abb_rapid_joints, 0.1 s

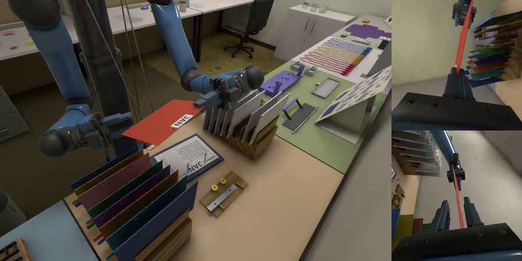R joints 31 -12 123 102 -84 5, 428 -171 254, 52 82 23, -33 -5 94, 32. L joints -1 28 94 88 -96 13, 553 -15 309, -9 -99 -8, 34 5 -94, 5. Torso joints 675. Base. Camera 869 -364 656, -50 53 -68, 70 72 5
T_ROB_R: MoveAbsJ [30.9,-12.0,122.6,102.1,-84.3,5.1], vmax, fine, tool0;
T_ROB_R: g_MoveTo 32.1;
T_ROB_L: MoveAbsJ [-1.1,28.4,94.4,88.0,-95.9,12.9], vmax, fine, tool0;
T_ROB_L: g_MoveTo 4.8;
Set_torso [674.6];
Set_base [0.0,0.0,0.0];

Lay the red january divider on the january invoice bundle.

T_ROB_R: MoveAbsJ [29.5,-12.0,122.6,102.1,-82.8,4.8], vmax, fine, tool0;
T_ROB_L: MoveAbsJ [-1.1,28.4,94.4,88.0,-95.9,12.8], vmax, fine, tool0;
T_ROB_L: g_MoveTo 0.2;
Set_base [0.1,0.1,0.0];
